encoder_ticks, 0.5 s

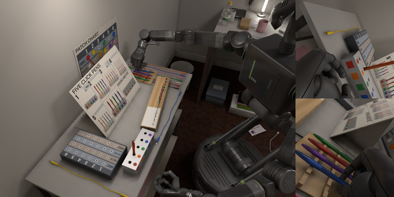R joints 57 66 -45 34 126 -79 -92, 484 -596 806, 16 16 -97, 68 70 23, 0, tips 15 36 125, 16 58 126, 7 44 74, -10 41 65, -21 39 59. L joints 48 25 -27 53 110 -52 25, 659 150 842, -1 -100 -2, -93 0 36, 4, tips 17 -33 107, 18 -61 108, 6 -43 75, -10 -40 66, -21 -39 60. Torso joints 229. Base. Camera 872 529 1695, -27 -66 -70, -93 37 0
2691,2795,1531,2434,3483,1151,1002,0,15,36,125,16,58,126,7,44,74,-10,41,65,-21,39,59,2597,2337,1746,2656,3297,1457,2333,4,17,-33,107,18,-61,108,6,-43,75,-10,-40,66,-21,-39,60,229,0,0,2048

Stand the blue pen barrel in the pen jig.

2713,2819,1477,2461,3522,1162,1014,0,16,43,122,17,49,123,7,44,69,-10,41,61,-21,39,56,2597,2338,1745,2660,3297,1457,2335,4,17,-33,107,18,-61,108,6,-44,74,-10,-41,66,-21,-39,60,228,0,0,2048
